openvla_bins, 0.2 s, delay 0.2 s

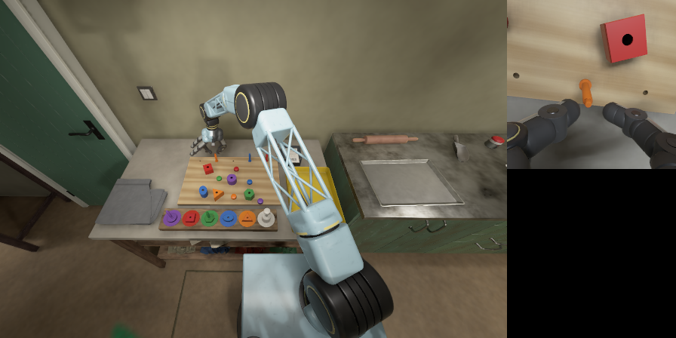R -234 -108 1130, -9 63 77, -99 4 -15, 23, tips 0 -24 176, 30 123 158, 0 22 177, -30 124 157. Base. Camera 924, 0 -62 -78

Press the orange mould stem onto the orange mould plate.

129 138 140 128 128 128 30 128 129 128 128 128 128 128 126 128 128 127 128 128 128 128
